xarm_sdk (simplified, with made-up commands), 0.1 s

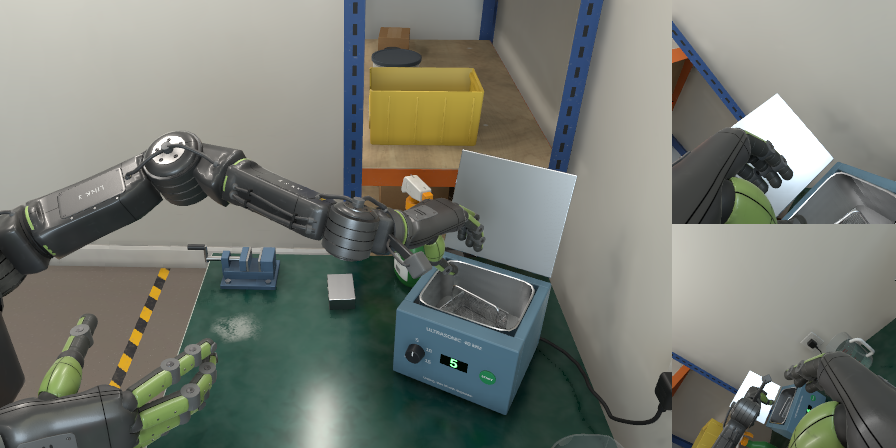R 398 -107 396, 23 97 -2, 97 -23 -7, 96, tips 15 -12 123, 21 106 124, 4 106 125, -13 107 122, -28 104 102. L 749 267 232, 47 29 -83, -66 -51 -55, 35, tips 15 -22 124, 21 -72 125, 4 -72 125, -13 -73 122, -28 -74 109. Camera 586 -531 792, -3 84 -54, 100 3 0
right.set_servo_cartesian([398.2, -106.8, 395.7, -102.6, -86.0, -1.0])
right.set_gripper_position(850)
right.move_thumb(14.9, -12.0, 123.1)
right.move_index(21.1, 105.6, 124.2)
right.move_middle(3.9, 106.3, 125.3)
right.move_ring(-12.6, 106.7, 121.6)
right.move_little(-28.2, 104.3, 102.2)
left.set_servo_cartesian([749.1, 266.7, 231.6, -146.6, -2.9, -54.2])
left.set_gripper_position(311)
left.move_thumb(15.0, -21.5, 124.2)
left.move_index(20.9, -71.7, 125.5)
left.move_middle(3.9, -71.7, 125.5)
left.move_ring(-12.7, -72.6, 121.5)
left.move_little(-27.6, -74.4, 109.0)

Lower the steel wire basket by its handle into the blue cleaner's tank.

right.set_servo_cartesian([398.6, -106.8, 395.6, -103.2, -86.1, -0.4])
left.set_servo_cartesian([741.2, 261.5, 253.1, -146.8, -2.8, -54.1])
left.set_gripper_position(313)
left.move_thumb(15.1, -21.4, 124.2)
left.move_index(20.8, -72.0, 125.3)
left.move_middle(4.0, -71.3, 125.3)
left.move_little(-27.6, -74.2, 108.8)
